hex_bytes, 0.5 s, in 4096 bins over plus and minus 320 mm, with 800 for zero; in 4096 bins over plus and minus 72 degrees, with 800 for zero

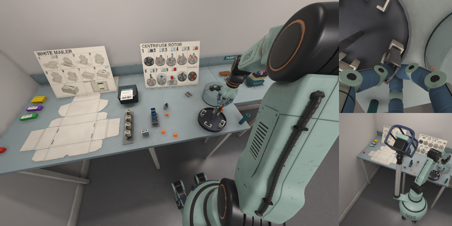R 308 516 446, -3 100 -3, 62 4 78, 0, tips 0 -10 146, 6 4 146, -6 4 146. Base. Head -17 53. Camera 1477, 0 80 60, 100 0 0

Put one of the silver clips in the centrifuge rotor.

801807851800800800FF3800800800800800800800800800800800800800800
